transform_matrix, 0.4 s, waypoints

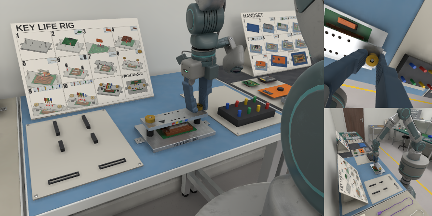R 551 -5 64, 4 -8 -100, 45 -89 9, 25. Base. Camera -105 198 396, 88 -11 -45, -12 -99 2
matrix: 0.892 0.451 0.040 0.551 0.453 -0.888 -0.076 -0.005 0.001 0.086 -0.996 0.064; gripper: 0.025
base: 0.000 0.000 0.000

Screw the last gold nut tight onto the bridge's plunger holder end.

matrix: 0.884 0.467 0.042 0.551 0.468 -0.880 -0.076 -0.005 0.002 0.086 -0.996 0.066; gripper: 0.036
